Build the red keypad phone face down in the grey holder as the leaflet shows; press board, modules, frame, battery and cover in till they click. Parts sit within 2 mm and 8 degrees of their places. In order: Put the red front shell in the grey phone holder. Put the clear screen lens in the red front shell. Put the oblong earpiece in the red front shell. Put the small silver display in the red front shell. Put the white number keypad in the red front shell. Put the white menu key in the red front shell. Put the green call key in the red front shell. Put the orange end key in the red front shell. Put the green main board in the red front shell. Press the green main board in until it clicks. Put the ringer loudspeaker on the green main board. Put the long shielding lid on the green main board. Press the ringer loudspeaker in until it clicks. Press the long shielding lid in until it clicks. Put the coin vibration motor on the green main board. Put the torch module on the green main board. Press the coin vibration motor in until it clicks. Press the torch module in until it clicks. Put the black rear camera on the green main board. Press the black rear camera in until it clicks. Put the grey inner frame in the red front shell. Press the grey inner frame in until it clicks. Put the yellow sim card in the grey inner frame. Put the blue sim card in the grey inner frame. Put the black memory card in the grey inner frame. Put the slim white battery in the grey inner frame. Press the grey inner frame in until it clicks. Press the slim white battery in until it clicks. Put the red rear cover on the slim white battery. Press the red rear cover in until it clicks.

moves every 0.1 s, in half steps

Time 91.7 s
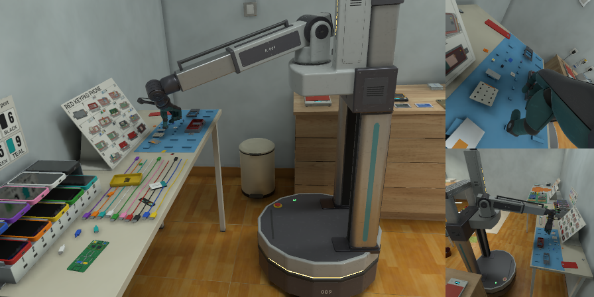C524 R430646642500600501534499594021t517520606i517576605m506536587r492531578l482533570e447590620

R443500425498510500500
R448502432498510500500
R465514454
R482522479498502500500
R495516495
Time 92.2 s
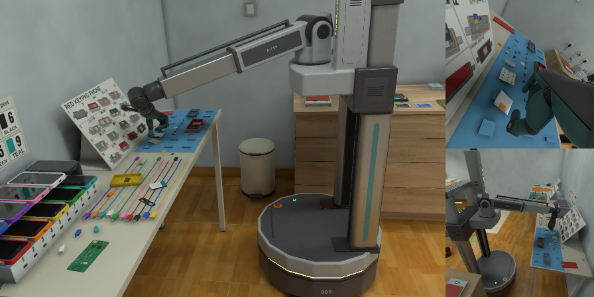C524 R419649627500600500540500591021t517520606i517576605m506536587r492531578l482533570e434593607

R500506500
hold
R498500502500500500500
hold
hold
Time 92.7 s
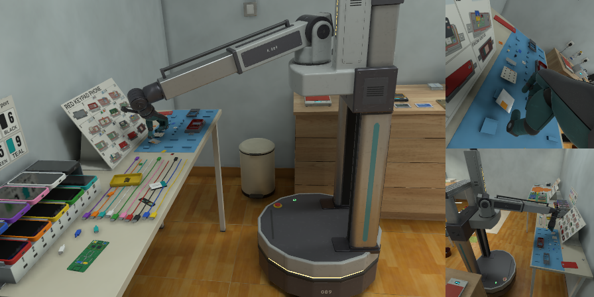C524 R418650626500600500540500591021t517520606i517576605m506536587r492531578l482533570e434594607

R497508505501500508500
R491516508503500518500
R488522510504500524500
R486524511505500526500
R487522509504502522500
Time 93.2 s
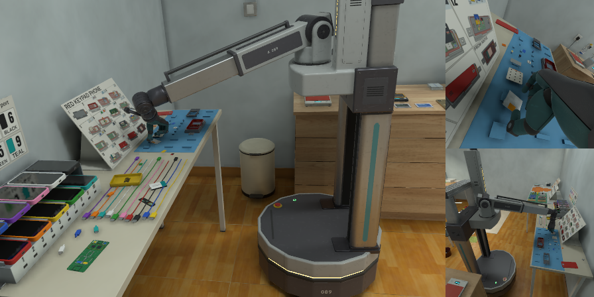C524 R415655628484599503540503591021t517520606i517576605m506536587r492531578l482533570e438598607

R491520508503502516500
R493520505501500508500
R495518505
R496512503
R498504502
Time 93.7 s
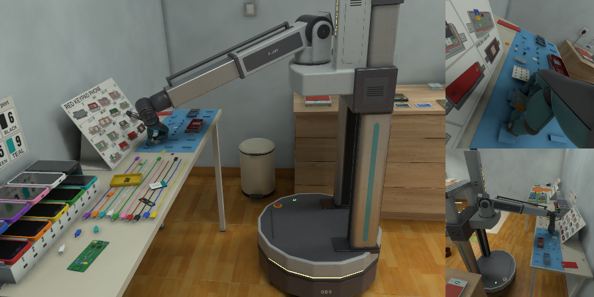C524 R413659629478597505541505591021t516520605i517576605m506536587r492531578l482533570e439603607

hold
Rt501503499i500497500
Rt501504498i500495500
hold
Rt500504499i500495500
Rt499501500i500498499m500500499r500500499
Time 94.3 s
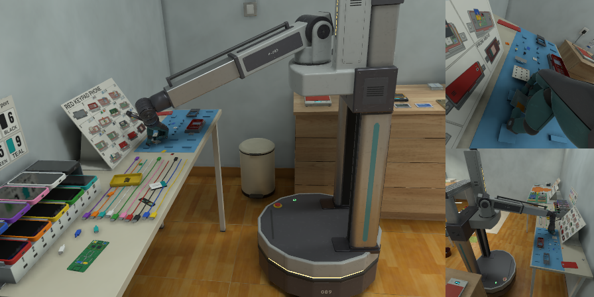C524 R413659629478597505541505591016t517523604i517573606m506536587r492531578l482533570e439603607

Rt500504499i501496498m501499496r500499496l501499497
Rm501498496l502499496
Ri501495499m501498496r500499496
Rt500504499m500498496r500499496l502499496
Rm500498496r500499496l501499496
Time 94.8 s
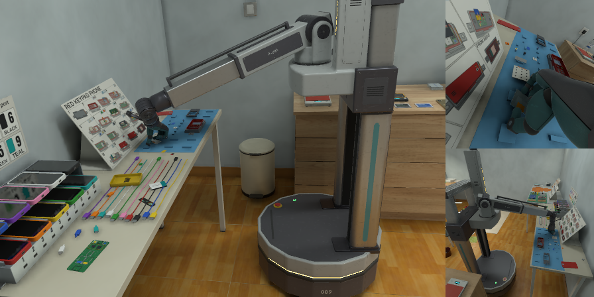C524 R413659629478597505541505591015t517523604i517572605m507534582r492530574l483531566e439603607

Rm500499496r500499496
Rm500499496r500499496l501500497
Rm500499496r500499496l501500497
hold
Rm500500497r500500496l500500498
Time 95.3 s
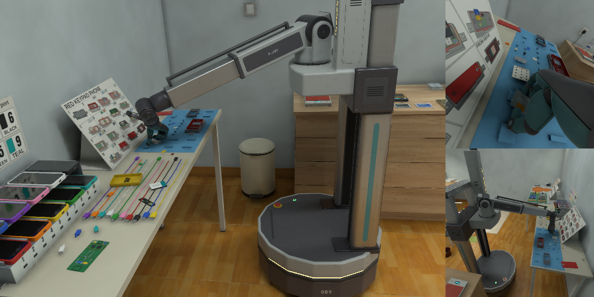C524 R413659629478597505541505591013t517524604i517572605m507532575r492528569l484531560e439603607

R498498502
hold
hold
Ri500496498m500501499r500501498
hold
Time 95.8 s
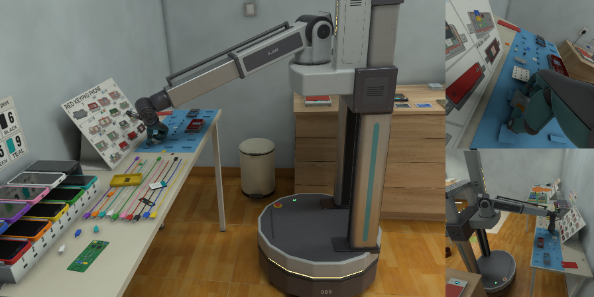C524 R413659629478597505541505591014t517524604i517572605m507533573r492529567l483531559e439602607

R500498502
hold
hold
hold
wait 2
R498498500
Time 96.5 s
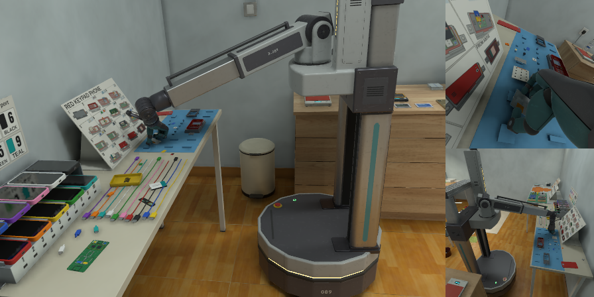C524 R413659629478597505541505591014t517524604i517571605m507533573r492529566l483531559e439602607

hold
R500498502
hold
R498498502t500504499i500497500r499500498
R498496502
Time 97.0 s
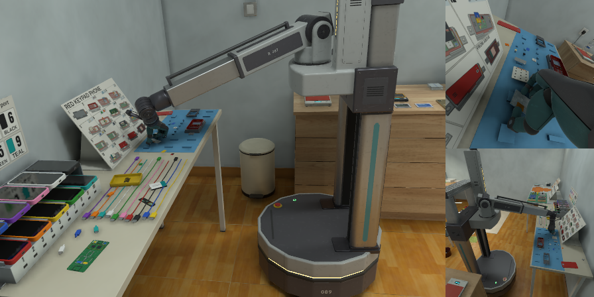C524 R413658629478597505541505591011t517525604i517570605m507533573r492529566l483531559e439602607

R500494502
R500492502i501495498
R498486502
R498480502
R500482502
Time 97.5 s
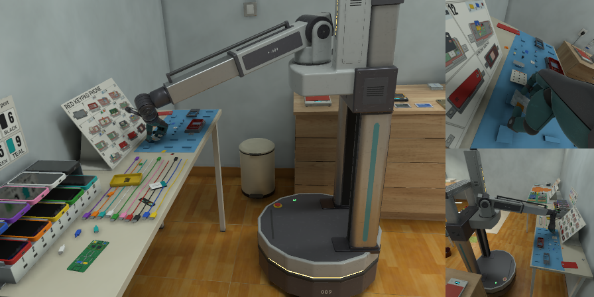C524 R413654629477597505541505591011t517525604i517570605m507533573r492529566l483531558e439599607

R500490502
hold
hold
hold
R508472509
R519450523500496498500
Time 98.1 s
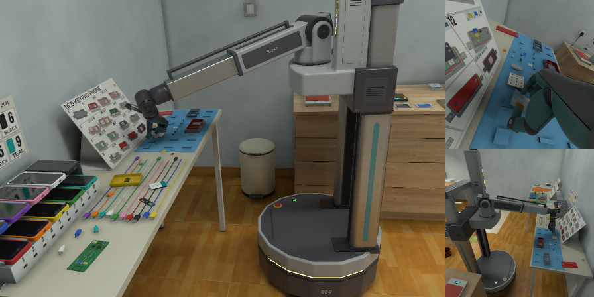C524 R415650630478597505540505591011t517525604i517570605m507533573r492529566l483531558e440596608

R542462549499492494500
R562486570498490490500
R572498580498490488500
R575500581500488488500
R575500583500488488500
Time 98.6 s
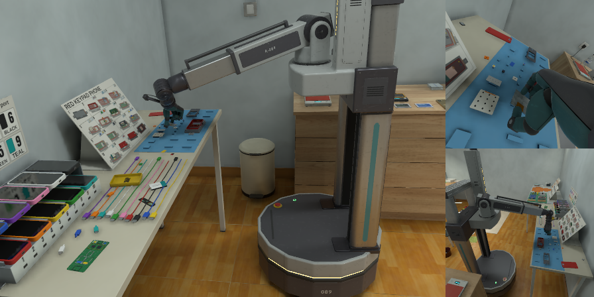C524 R433647650486599501531503595011t517525604i517570605m507533573r492529566l483531558e456590624

R572500580500490488500
R572502580500488488500
R572502580500488488500
R570504578502490487500
R564512571502492487500
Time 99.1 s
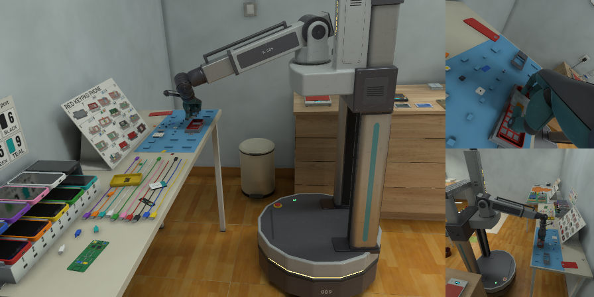C524 R453647671497600500520501598011t517525604i517570605m507533573r492529566l483531558e475589643

R539528543500494492500
R514540518
R501528504
hold
R498500500
hold
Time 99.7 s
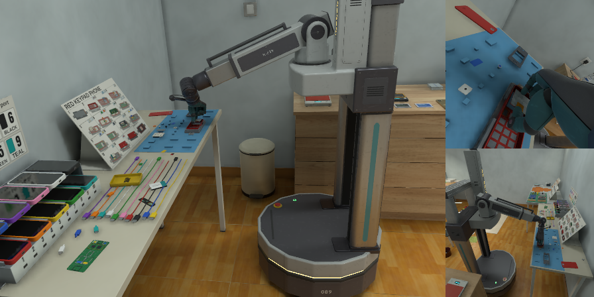C524 R457654675500600500519500598011t517525604i517570605m507533573r492529566l483531558e479595648

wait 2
R498500500
hold
R498500500
hold
R498500500
hold
R500504502
R500512502
R500514502
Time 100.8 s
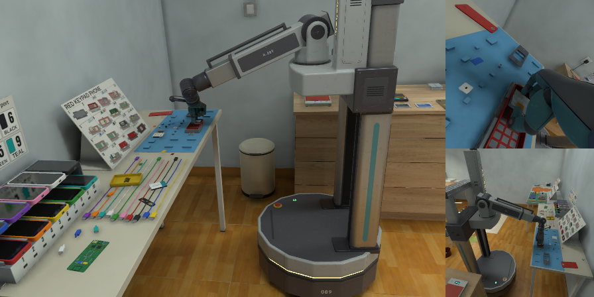C524 R457655675500600500519500598011t517525604i517570605m507533573r492529566l483531558e479596648

R500508502
Rt500502500i500497499r500500499
Rt499500500i500501500r500500501l500500501
Rt500499500r499500500l499500500
Rr500500499l501500500
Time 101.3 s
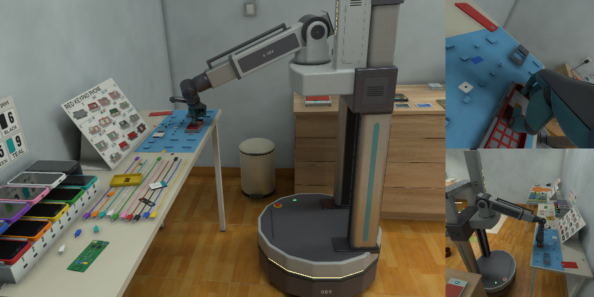C524 R457656675500600500519500598012t517525604i517571605m507533573r492529567l482531559e479596648

Rt500497500i499502500m500501506r500500503l500501504
Rm500502510r500500505l500501508
Ri500501500m500502511r500500506l500501506
Rm499502507r500500505
Rm499501504r500501503l500501502
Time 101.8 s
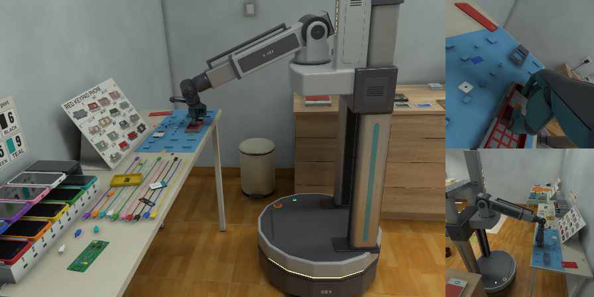C524 R457656675500600500519500598016t517523604i517572605m506535584r492529574l482532565e479596648

Rm500501503r500501503l500501502
Rm500501502r499502504l500501505
R506488499500502500500
R516466497l500500504
R528460495l500500501
R535472493l500500501
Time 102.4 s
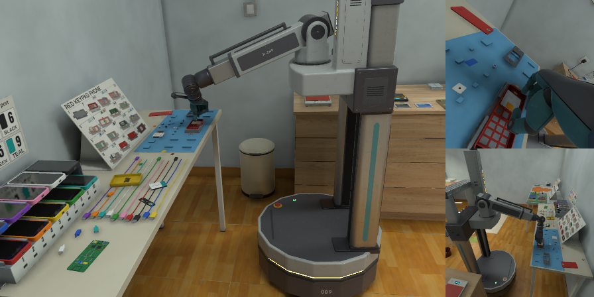C524 R461650674499600500520500598017t517523604i517572605m506536586r491531578l482532570e482591647

R529486494
R514496497
hold
hold
hold
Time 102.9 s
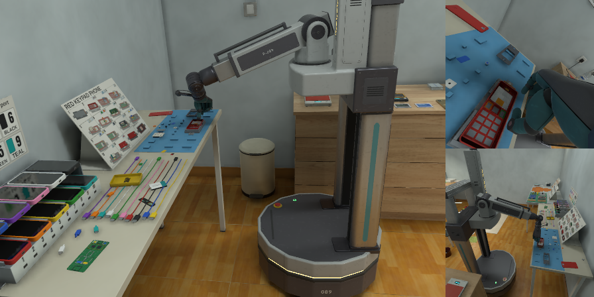C524 R465648673499600500520500598017t517523604i517572605m506536586r491531578l482532570e486590646

R516498521
R533494543
R545494556500500498500
R548494560
R538494550
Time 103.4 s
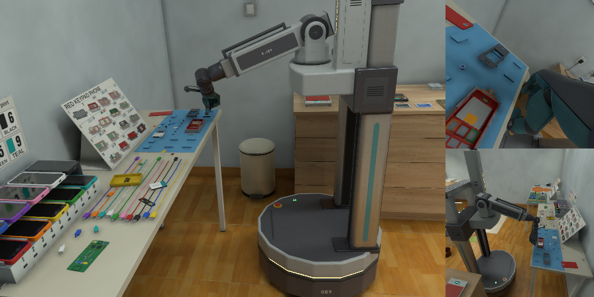C524 R475647686500600499519500598017t517523604i517573605m506536586r491531578l482532570e495588656

R525496534
R512498518
hold
hold
hold
Rt504502501i500502501m500501502
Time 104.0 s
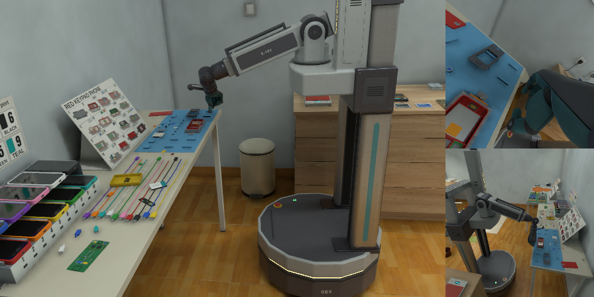C524 R477646689500600500520500598017t517523604i517572605m506536586r491531578l482532570e498587659

Rt525514504i498520507m499510517r500503504l500501502
Rt544533498i501540506m497547536r497522529l498506514
Rt546551484i504558490m497586526r492571538l486537532
Rt526559471i507548481m496595499r493593518l480573520
Rt498553470i508528482m502566482r495587487l478578497
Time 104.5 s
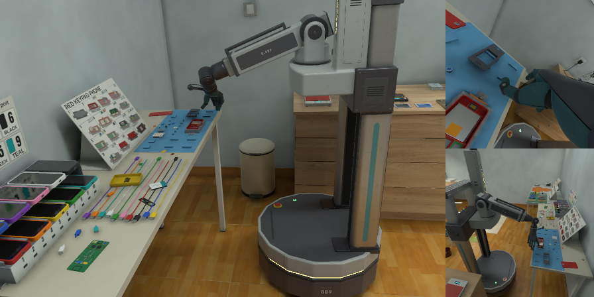C524 R477646689500600500520500598037t570570594i520629602m502614621r484591618l471565602e498587659

Ri507510491l488550485
Rt492513492i504501499m502507494r500516489
Rt496498505i503497504m501482512r500497503l500501499
Rt492489513i502485514m501430517r502460522l503481512
Rt483483517i503480517m501397487r506412508l512443513
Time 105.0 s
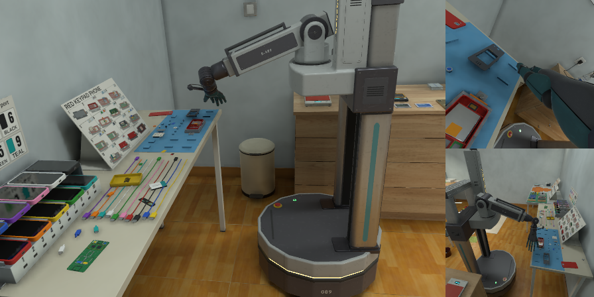C524 R477646689500600500520500598014t558598581i528634599m504620619r483628606l459611590e498587659

Rt476481514i502477516m501409459r508400472l519422488
Rt482487506i501485509m501451452r506428452l517435471
Rt489495502i500491505l513467464
Rt497497501l507491479
Rt499498501m500499497r500499497l503498490
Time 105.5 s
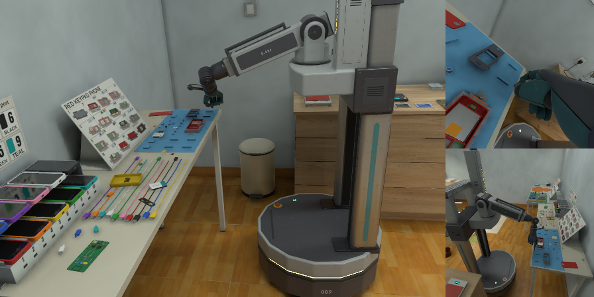C524 R477646689500600500520500598000t534581594i529611615m506529575r492527571l480529568e498587659

R490502490r500499497l501499497
R474504468t500498500
R457506447502500500500t499499500
R446506433
R441506426502500500500l501501500
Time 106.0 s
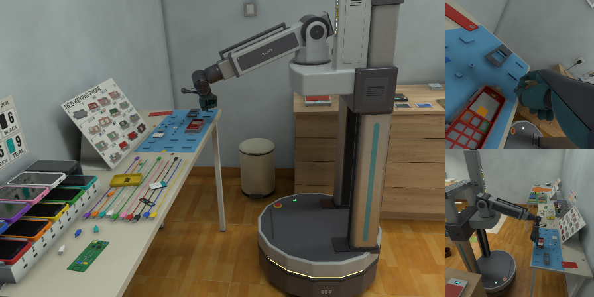C524 R469647678500600501520499598000t533578594i529610616m506529574r492526569l481528564e491589650

R441506424
R443510427502500500500
R447514435
R460520453
R482528479
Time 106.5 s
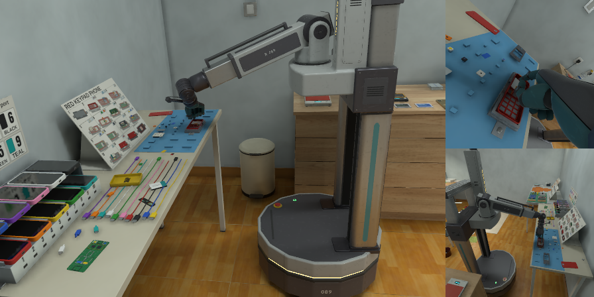C524 R455650660501600504520496598000t532578595i529610616m506529574r492526569l481529564e476593634

R497528496
R500520502
R500510502
hold
R502502502
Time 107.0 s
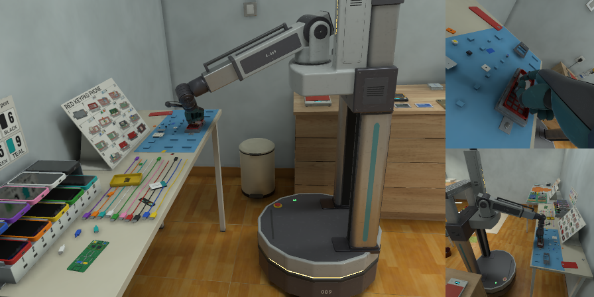C524 R455655659501600504520496598000t532578595i529611615m506529574r492526569l481529564e476597633

R504502501
Ri499499501
R499502504
Ri499499500
R497500505i499499500
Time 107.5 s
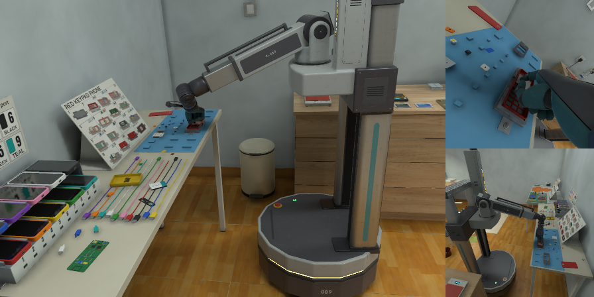C524 R456655659501600503520497598000t532578595i529610616m506529574r492526569l481529564e476597634

R494500503
R494502501
R496502499
R497500496
R499500496i501499500
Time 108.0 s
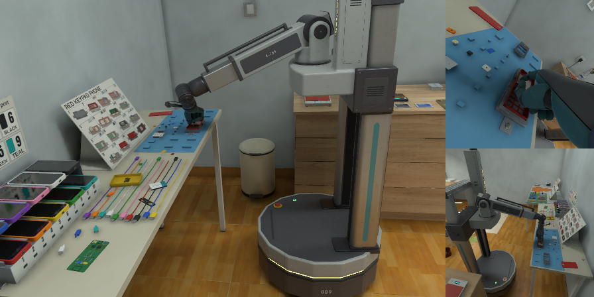C524 R455655659501600503520497598000t532578595i528611615m506529574r492526569l481529564e476597633

R502502498
R504502501
R505500503
R501500504i500498501
R497500505i500499501
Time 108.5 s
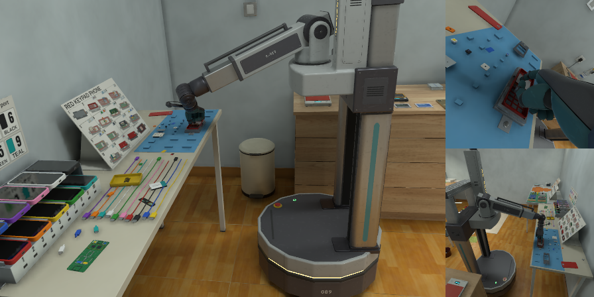C524 R456655659501600503520497598000t532578595i529610615m506529574r492526569l481529564e476597633

R494500503
hold
R498498502
hold
R508490500
